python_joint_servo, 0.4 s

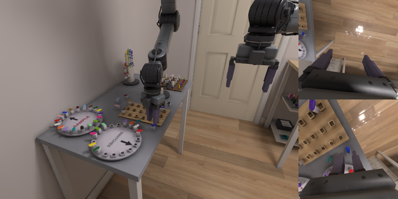R joints -30 3 -7 98 3 -68 24, 223 -218 64, 0 0 -100, 34 94 0, 26. L joints -3 32 -66 130 45 -103 25, 202 100 265, 0 0 -100, 0 100 0, 94. Torso joints 742. Base. Camera 772 13 477, -81 -36 -47, -40 92 -2
right.servo_j([-0.515, 0.044, -0.114, 1.712, 0.044, -1.194, 0.424])
right.gripper.move(0.026)
left.servo_j([-0.056, 0.551, -1.153, 2.266, 0.789, -1.800, 0.437])
left.gripper.move(0.094)
torso.move(0.742)
base.move(0.000, 0.000, 0.000)

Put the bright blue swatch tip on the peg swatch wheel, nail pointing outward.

right.servo_j([-0.481, 0.048, -0.118, 1.622, 0.023, -1.138, 0.406])
